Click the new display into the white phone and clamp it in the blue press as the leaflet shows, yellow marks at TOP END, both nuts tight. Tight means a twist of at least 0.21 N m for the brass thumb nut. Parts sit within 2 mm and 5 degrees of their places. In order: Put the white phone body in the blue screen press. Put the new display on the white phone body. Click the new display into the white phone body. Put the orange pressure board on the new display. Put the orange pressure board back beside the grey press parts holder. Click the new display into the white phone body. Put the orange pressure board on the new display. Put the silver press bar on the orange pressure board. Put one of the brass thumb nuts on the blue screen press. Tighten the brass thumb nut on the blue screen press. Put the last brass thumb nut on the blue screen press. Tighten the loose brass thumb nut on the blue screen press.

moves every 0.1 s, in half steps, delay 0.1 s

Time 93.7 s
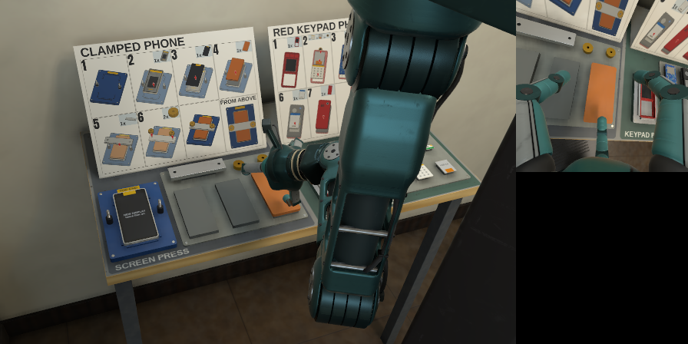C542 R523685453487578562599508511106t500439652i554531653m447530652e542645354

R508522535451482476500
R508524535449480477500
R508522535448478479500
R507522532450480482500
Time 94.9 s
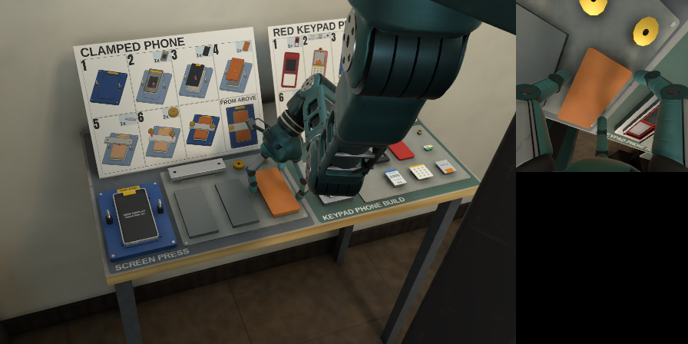C542 R527701464500600499593500536106t500439652i553531653m447530652e543636405

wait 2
Rt500503500i498499500m503498500
Rt500505500i496498500m505497500
hold
Rt500503500i496498500m505497500
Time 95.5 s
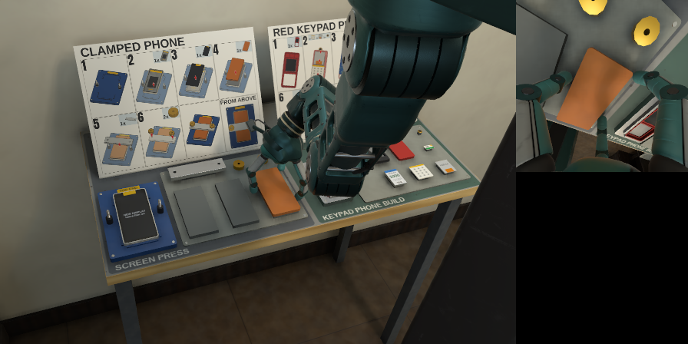C542 R527701464500600500593500536098t500443652i551529653m451528652e543636404

Rt500502500i496498500m505497500
Ri496498500m505497500
Rt500502500i496498500
Rt500498500i496498500m505497500
Ri496498500
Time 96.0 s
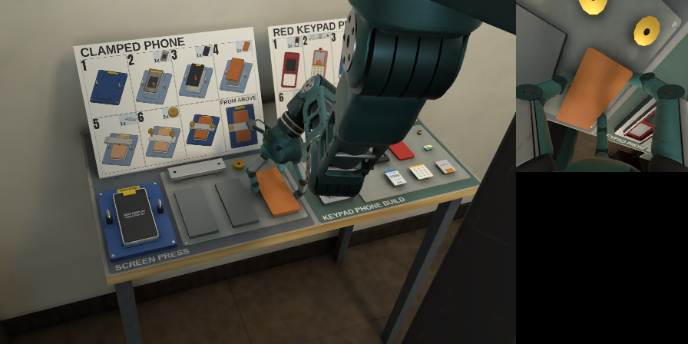C542 R527701464500600500593500536091t500443652i546527653m455526652e543636404

Ri496498500m501500500
Ri496498500m499501500
R498498499i496498500
Ri496497500
Rt500503500i499499500m502499500
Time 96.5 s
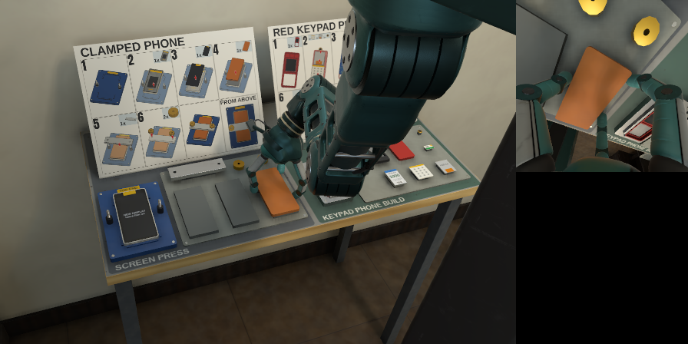C542 R527701464500600500593500536089t500441652i543525653m456525652e543636404

R500500500t500507500i496497499m506496499
Rt500510500i492495499m510494499
R500498500
R500486500t500510500i492495499
R494472499i493496499
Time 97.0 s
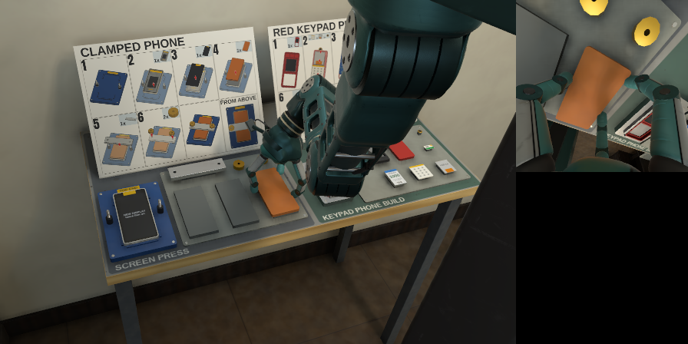C542 R527701463500600500593500536083t500443652i539523652m460523652e543637404

R471464490i494496499
R444466481i494496499
R417476472
R399486466i494495499m505496500
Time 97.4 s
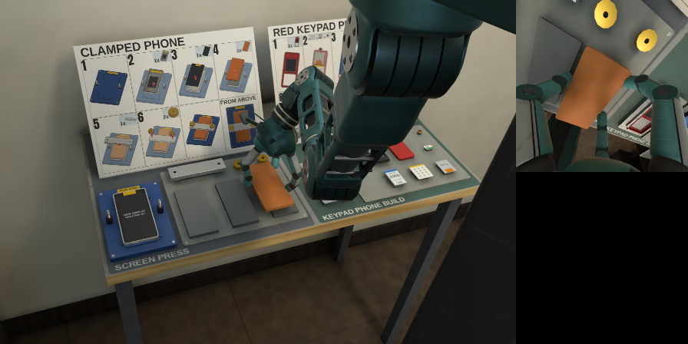C542 R519694461501600500593500536082t500443652i539522652m460523652e539638401

R391492464i495495499m505496500
R391492464i495495499m505496500
R391490464i495494499m505495499
R391492464i495494499m505495499
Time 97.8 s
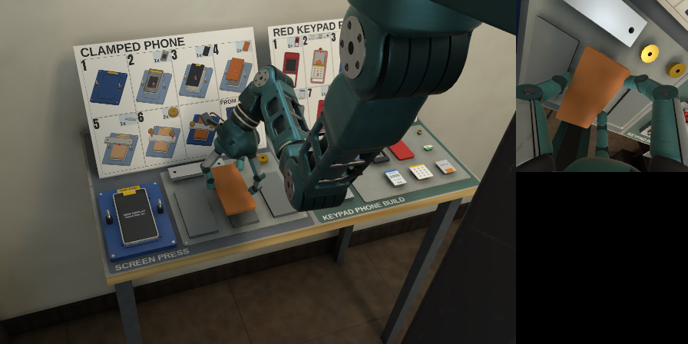C542 R496692454501600500593499536082t500443652i539522652m460523653e532639397

R389492463501502503500i495494499m505495499
R389492463i495494499m504495499
R391492464i495493499m504495499
R395492466i496493499m504495499
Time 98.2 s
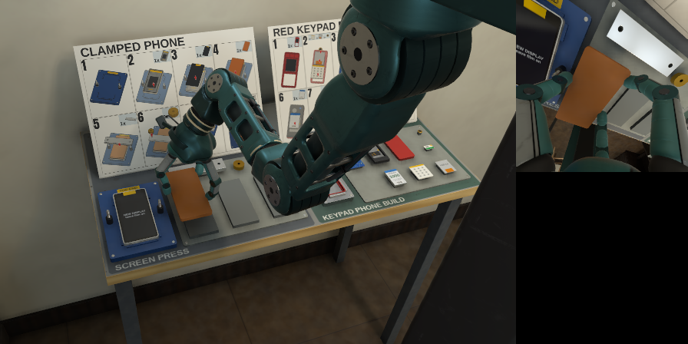C542 R474691447501600500594499535082t500443652i539522652m460523653e523637397

R404494469i496493499m504495499
R418500473i496493499m504495499
R442516480i496493499m504495499
R465528489i496493499m503495499
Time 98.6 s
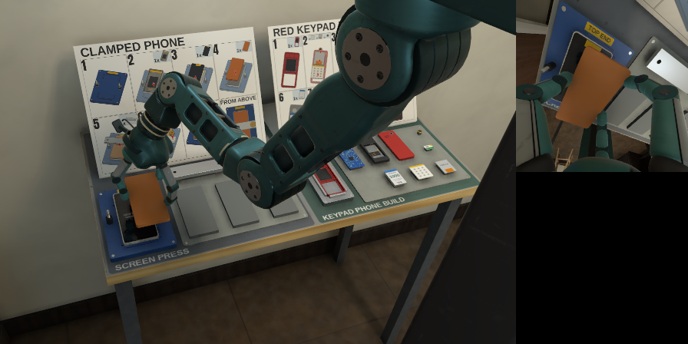C542 R456690441501600500594499535082t500443652i539522652m460523653e516635397

R485532494i496493499m503495499
R496524500i496493499m503495499
R500514500i496493499m503495499
Ri496493499m503495499
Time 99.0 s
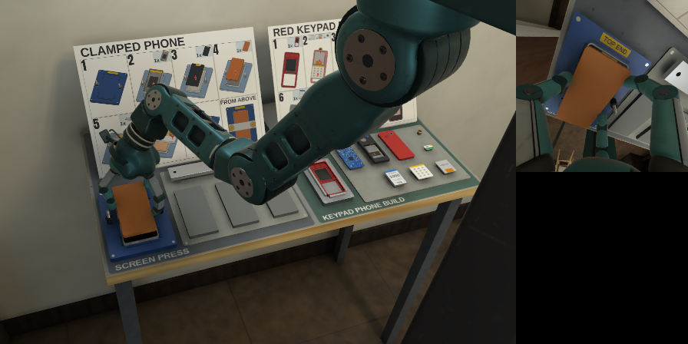C542 R452697440500600500594500535082t500443652i539522652m460523652e513634398

Ri496493499m503494499
Ri496493499m503494500
Ri496493499m503494500
R503504499500502500500i496493499m503494500
R503510499i496493499m503494499
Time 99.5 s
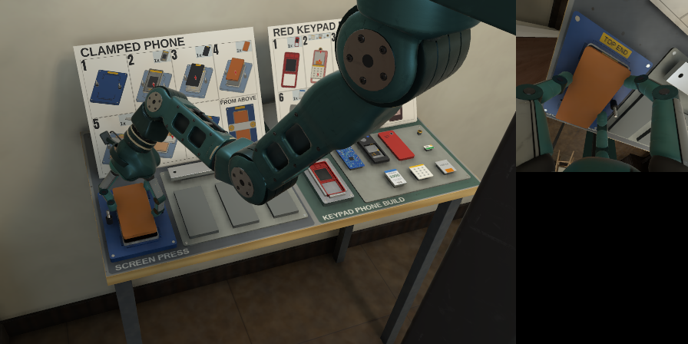C542 R452697440500600500594500535082t500443652i539522652m460523653e513634398

R503512499i496493499m503494499
R501510498i496493499m502494499
Ri496493499m502494499
Ri496493499m502494499
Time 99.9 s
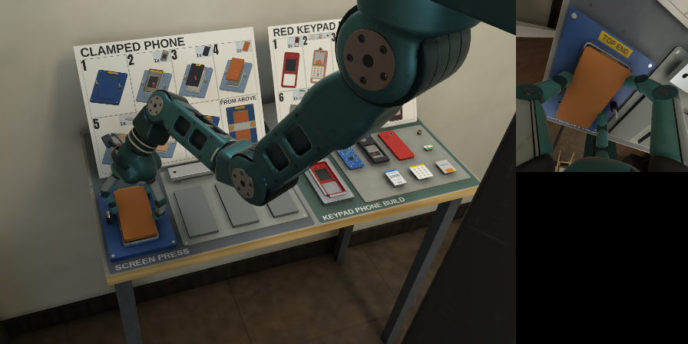C542 R452699439500600500594500534082t500443652i539522652m460523652e513634397

Ri496493499m502494499
Ri496493499m502494500
Rt500507500i497495499m502495500
Rt500502500i499498500m501498500
Rt500499500i501500500m499500500
Rt500499500i501501500m499501500
Rt500499500i502501500m498501500
Rt500498500i502501500m497502500
Rt500495500i507504500m493504500
Rt500492500i513507500m489507500
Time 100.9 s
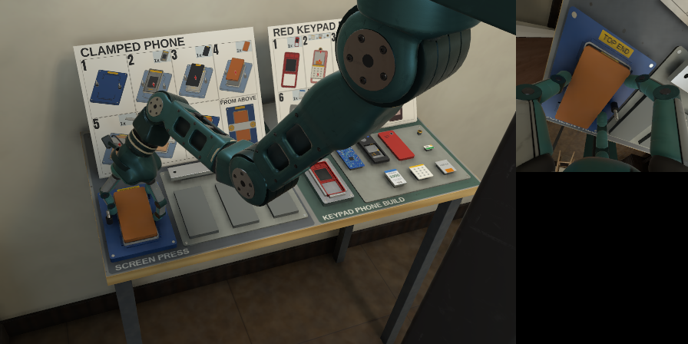C542 R452699439500600500594500534087t500440652i541524652m458524652e513634397

Rt500495500
Rt500499500i507504500
Rt500504500
Rt500505500
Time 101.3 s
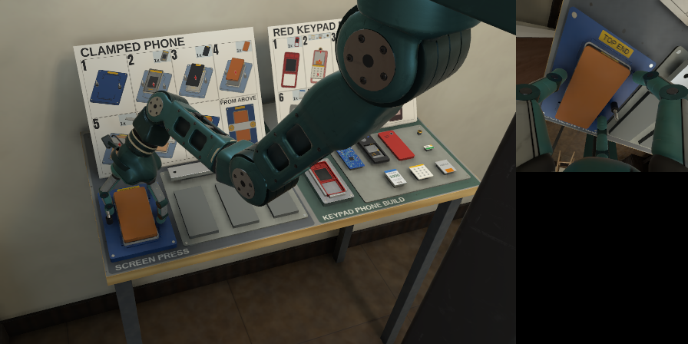C542 R452699439500600500594500534108t500435652i553530653m447530652e514634397

hold
R500498500
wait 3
Rt500504500i496498500m505497500
hold
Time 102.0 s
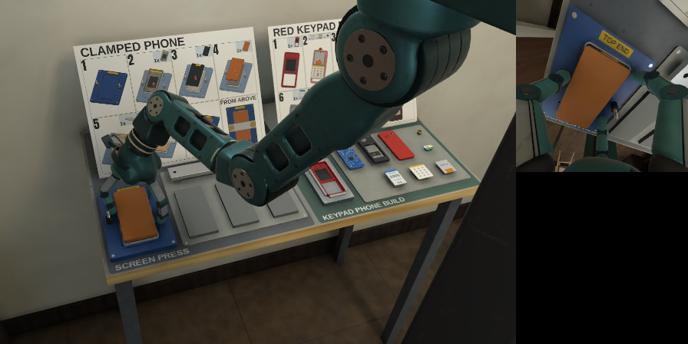C542 R452699439500600500594500534104t500439652i552530653m448530652e514634397

Rt500504500
Rt500503500i496498500m505497500
Ri496498500
Rt500503500i496498500m504497500
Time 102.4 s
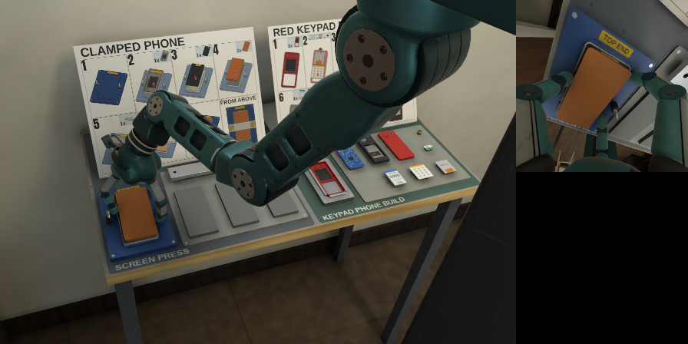C542 R452699439500600500594500534093t500443652i548527653m454527652e514634397

Rt500503500i496498500m504497500
Rt500498500i496498500m504497500
Rt500498500i496498500m499500500
Ri496498500
Ri496498500
Ri496497500
Ri496497500
Rt500504500i497499499m503498500
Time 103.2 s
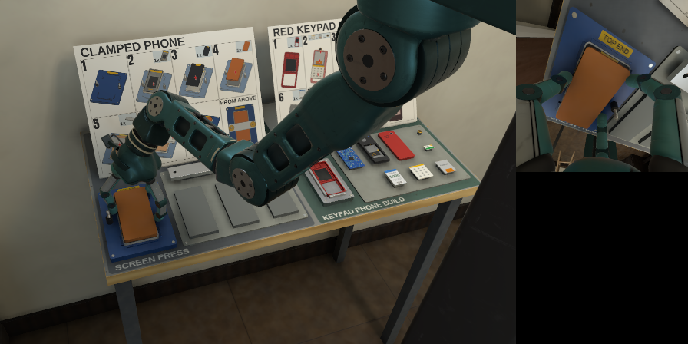C542 R452699439500600500594500534089t500441652i541524653m455526652e514634397

Rt500508500i494496499m508495500
Rt500510500i493496499m510494499
Rt500510500i492495499m509495499
Rt500510500i492495499m507496499
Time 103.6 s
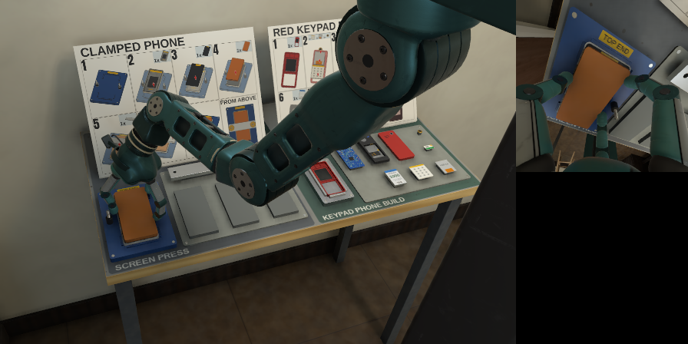C542 R452699439500600500594500534082t500443652i539522653m460523652e514634397

hold
Rm505497499
hold
Ri494495498m505496499
R501500503i494494499
Ri494494499
R500500504i494494499m504496500
Ri495494499m504496500
Ri495494499m504496500
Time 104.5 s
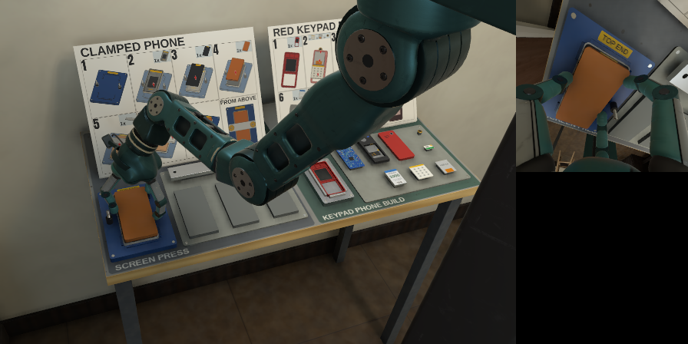C542 R452699440500600500594500534082t500443652i539522652m460523652e513634398

Ri495494499m504495499
Ri495493499m504495499
Ri495493499m504495499
Rt500505500i498497500m502498500
Rt500501500i500500501m500500501
Rt500499500i501500500m499501500
Rt500498500i501501500m498501500
R500500500t500498500i502501499
Rt500498500i503502500m497502500
Rt500493500i512507500m489506500
Rt500494500i512507500m489506500
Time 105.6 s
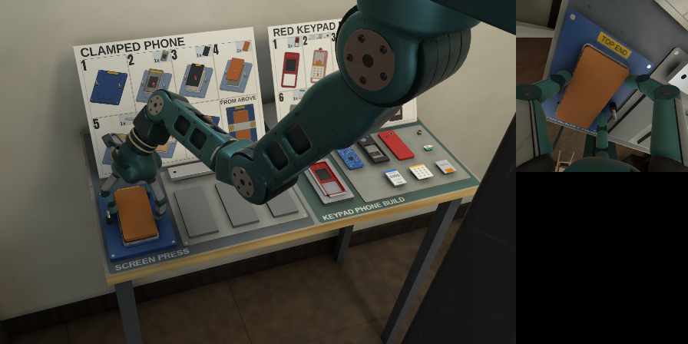C542 R452699440500600500594500534089t500439652i542524653m457525653e513634398

Rt500497500
Rt500502500
Rt500504500
Rt500504500
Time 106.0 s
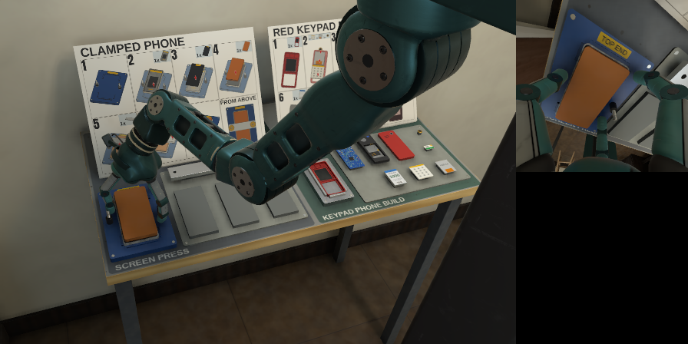C542 R452699440500600500594500534106t500438653i553531652m447531653e513634398

hold
R500498500
hold
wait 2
R500482500t500505500i495497500m504497500
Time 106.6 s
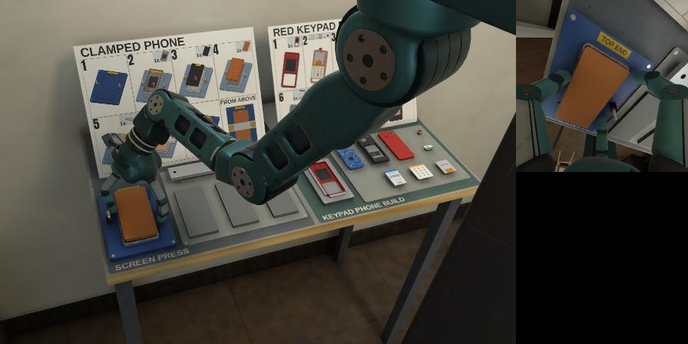C542 R452699440500600500594500534106t500438653i553531652m447531653e513634398

R502462501502500501500t500511500i490494500m509495500
R508450507510506506500t500511500i490494500m510494500
R518452513518512513500t500508500i490494500m510494500
R531464518529518522500t500505500i490494500m510494500
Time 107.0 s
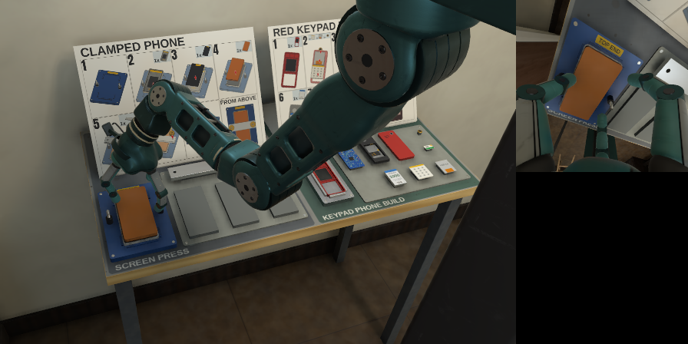C542 R453690442496600507595502531083t500450653i543525652m457525653e517637394

R537478524538522527500t500506500i491495500m509495500
R542486527540522530500t500510500i496497500m504497500
R540488530539522532500t500505500i497498500m504498500
R544492535537522536500t500505500
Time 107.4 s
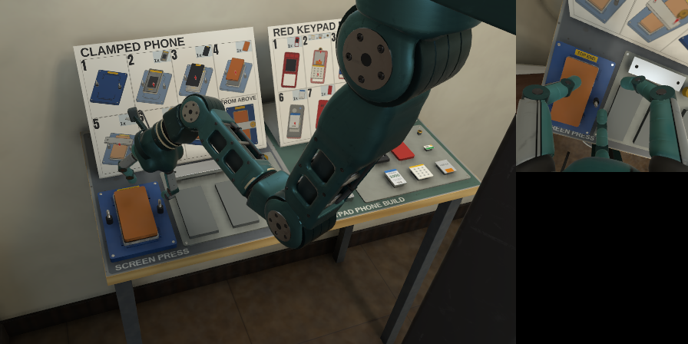C542 R461685448479591535597516518066t500458653i535520653m464521653e532644380

R550496541535520535500t500502499i495497499m505497499
R555498544532518533500t500506499i491495498m509495498
R556500547528514528500t500501500i501500500m499500500
R556504547522512522500i503502501
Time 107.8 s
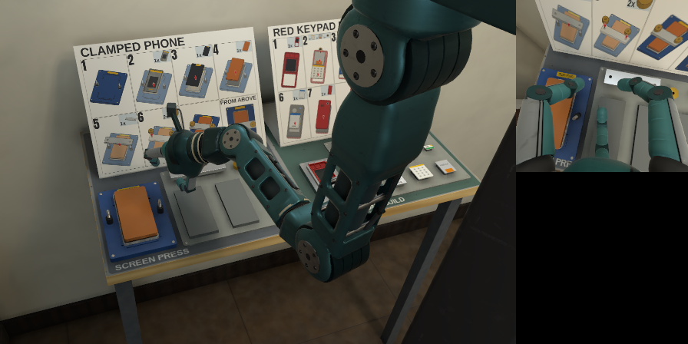C542 R471684457465574557593535512054t500462652i529517651m471517652e541645369

R553506545518510517500
R545506538513506514500m498501500
R535506532508504510500
R525504524506502506500
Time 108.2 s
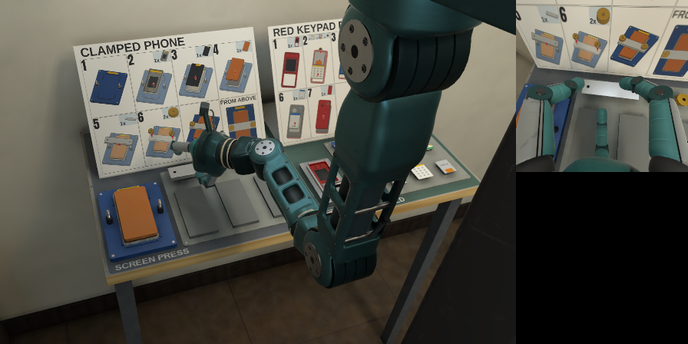C542 R481685465461565565589544511062t500461652i534520653m466520652e542645368

R516502516505502503500
R509500508
hold
hold
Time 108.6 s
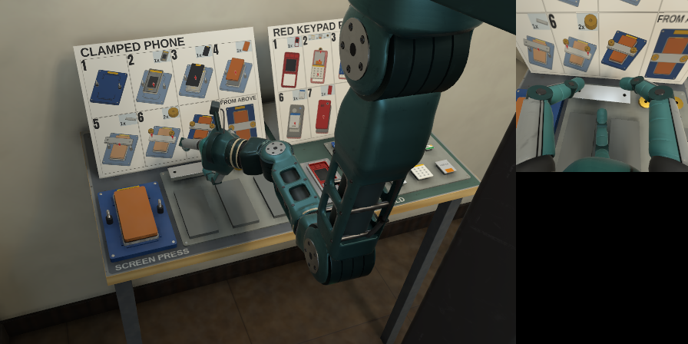C542 R483685467460563567589545511062t500461652i534520653m466520652e542645369

hold
hold
R498504503492500498500
R496506507482500492500
R492508514470502485500
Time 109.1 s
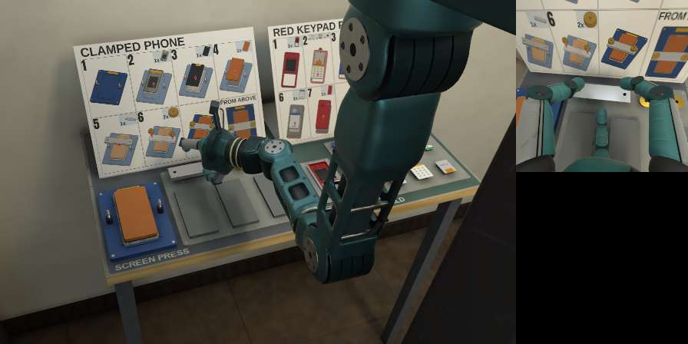C542 R483686468462567563590543508062t500461652i534520653m466520652e541645371

R491512520459504478500
R490514524452504474500
R490516524450506471500
R490516522450508471500
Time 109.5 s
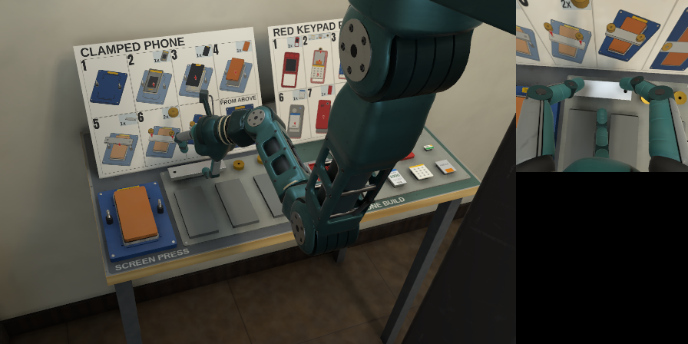C542 R481690472477589540596528495062t500461652i534520653m466520652e535643386

R491516520453508473500
R492518518459506476500
R493520517465504480500
R497528510478502487500
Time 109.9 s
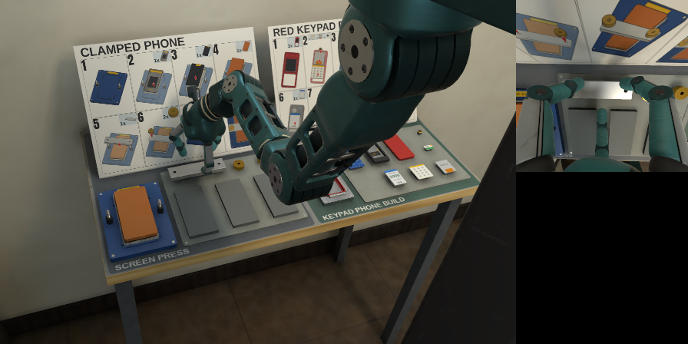C542 R480693474493599514599509485062t500461652i534520653m466520652e529637401

R498534503488502493500
R498534499
R499524502
R500514500
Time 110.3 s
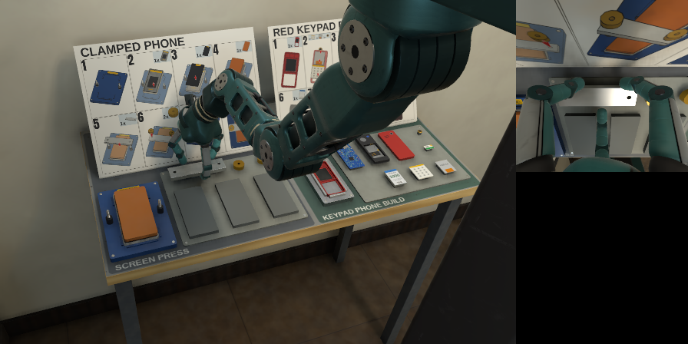C542 R480700475498600506599503484062t500461652i534520653m466520652e524631409

hold
R500500500
hold
Rt500503500i497498500m502499500
Rt500505500i495497500m504498500
hold
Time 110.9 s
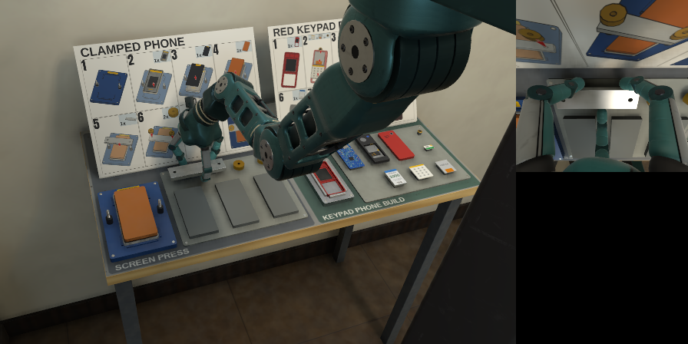C542 R480701475498600506599503484061t500461652i534519653m466520652e524632409

Rt500505500i495497500m504498500
Rt500505500i495497500m504498500
Rt500505500i495497500m504498500
Rt500505500i500500499m499500500
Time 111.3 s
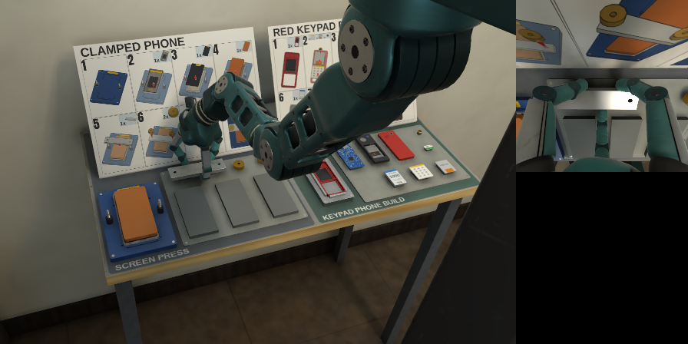C542 R480701475498600506599503484050t500467653i528516653m470517652e524632409

Rt500506500
Rt500506500
Rt500503500i501500500
Rt500503498i496497499m506497498
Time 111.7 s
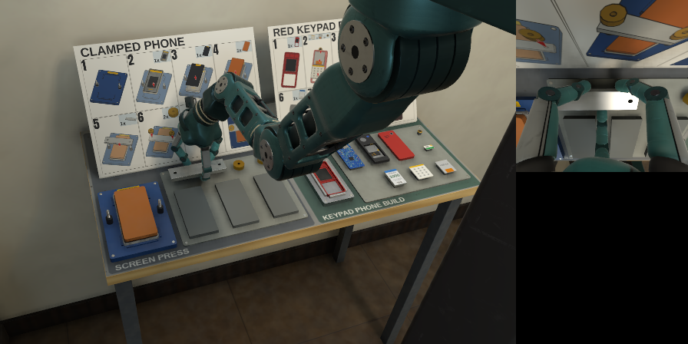C542 R480701475498600506599503484048t500472653i528516652m469518653e524632409

Rt500505497i491495498m511494497
R500496500t500508496i488493496m514492495
R500484500i491495497m513493496
R500468500498500499500t500507498m514492496
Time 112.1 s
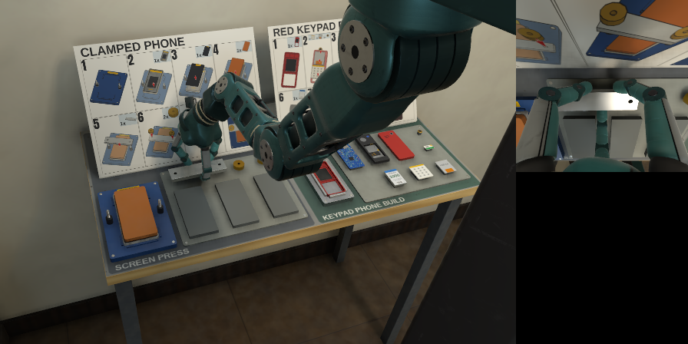C542 R480701475498600506599503484041t500474651i523513651m470518652e525632409

R496456495i495498498m513493496
R489448487497500498500i495498498
R473458463i495498499
R454470443496500500500i495499499
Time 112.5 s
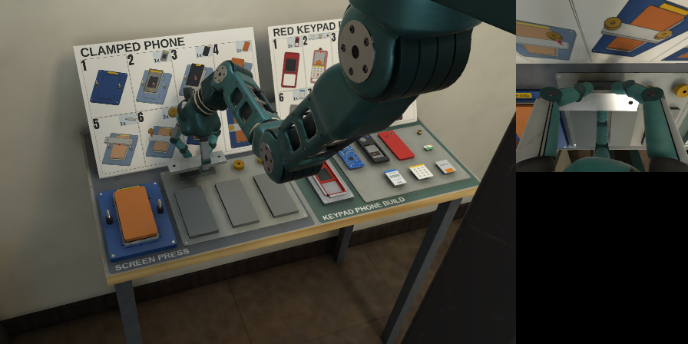C542 R479692473499600505599502484040t500476651i522513651m469518652e524633406

R441486423i495499499
R434492415497500498500t500504498i494499498
R434496410497500498500i494499498m513492496
R434494415497500498500i494500498m513492496
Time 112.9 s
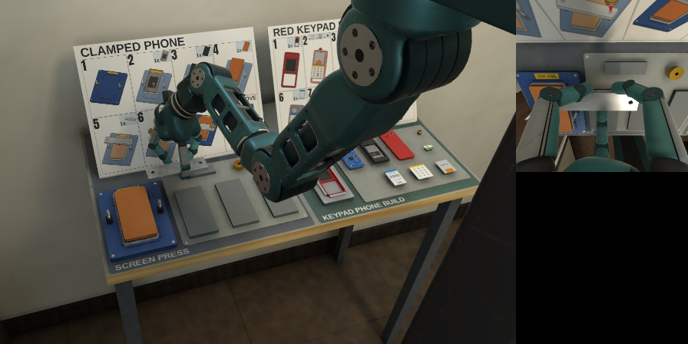C542 R466689458500600503599501484040t500476651i522513651m469518652e521636397

R442496422i494500498m513492496
R449498433497500501500i494500499m513492496
R460500446t499504499i494501499m513492496
R467502457497500501500t499504499i494501499m513491496
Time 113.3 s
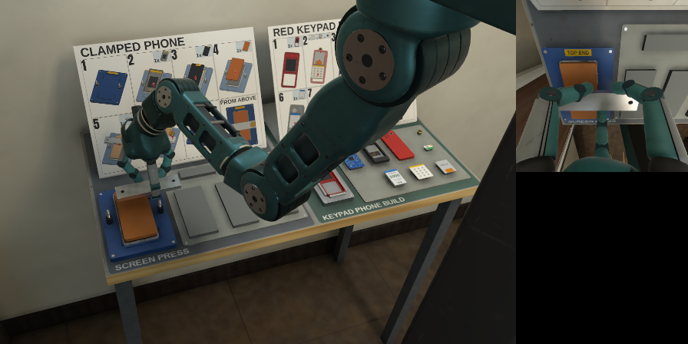C542 R455688442500600501599500483040t500476651i522513651m469518653e518638391

R478506471t499504499i494501498m513491495
R489512484t499504499i494501498m513491495
R495508493i494501498m513491495
Rt499504499i494502499m513491496
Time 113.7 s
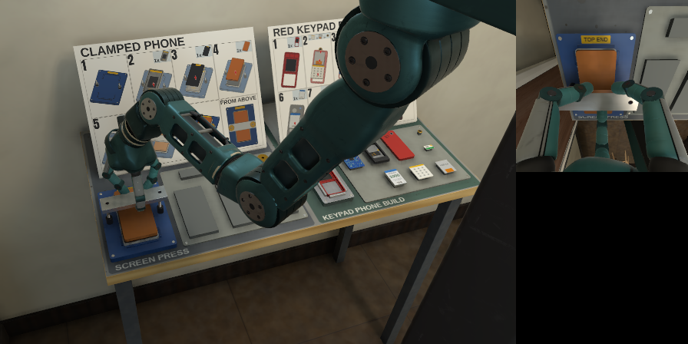C542 R450690437500600500599500483040t500475651i522513651m469518652e517638390

Ri494502499m513491496
Rt499504498i494502498m513491495
R502500501t499504498i494502498m513491495
R501504503t499504498i494503498m513491495
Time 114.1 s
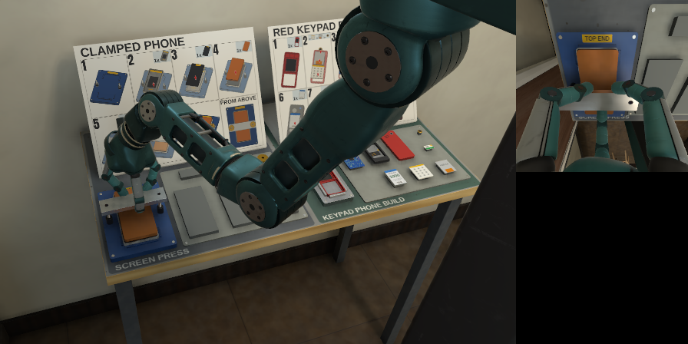C542 R450690437500600500599500484040t500475651i522513651m469518652e517638390

R499508502t499504499i494503499m513491496
R499510502t499504499i494503499m513491495
R500510500t499504499i494503499m513490495
R500512500i494503499m513490495
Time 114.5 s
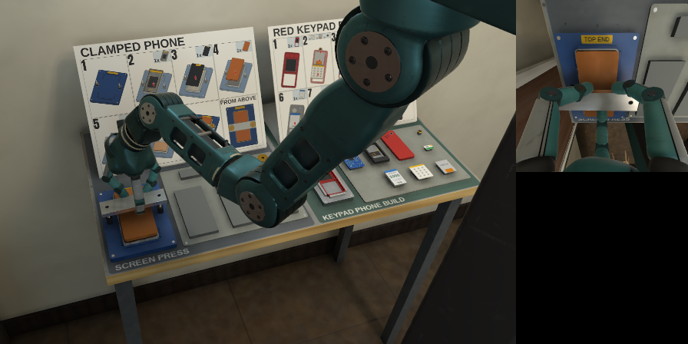C542 R450692437500600500599500483041t500475652i522513651m469518652e517638390

R500512500i494503499m513490495
R500510500i494503499m513490495
R500510500t499504498i494503499m513490495
R500510500t499504498i494503499m513490495
